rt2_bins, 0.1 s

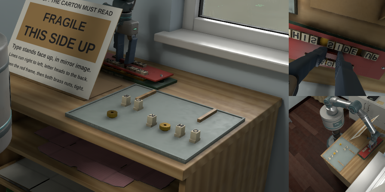R 682 222 46, 0 1 -100, -24 97 1, 29. Base. Camera -241 -1151 576, 56 74 -37, 81 -58 6

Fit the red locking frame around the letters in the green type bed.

0 128 128 126 128 128 128 192 128 128 128
